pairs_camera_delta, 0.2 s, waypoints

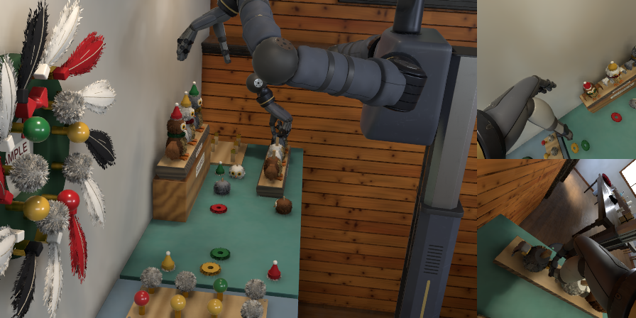R 151 -80 2064, -9 94 34, 99 12 -9, 4, tips 15 34 124, 15 61 125, 7 45 63, -10 42 56, -22 41 51. L -86 -265 1453, -5 93 37, 98 12 -16, 96, tips 15 12 123, 21 -106 124, 4 -106 125, -13 -107 122, -28 -104 102. Base. Camera 775, 5 -93 -37

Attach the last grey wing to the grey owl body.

R: position x=+0 y=+5 z=+2 grip=-4 thumb thumb_x=+1 thumb_y=+14 thumb_z=-5 index index_x=+2 index_y=-13 index_z=-4 middle middle_x=+0 middle_y=+0 middle_z=+0 ring ring_x=+0 ring_y=+0 ring_z=+0 little little_x=+1 little_y=+0 little_z=+1 | L: position x=+0 y=+0 z=+0 | base forward=+0 left=+0 turn_left=+0.0
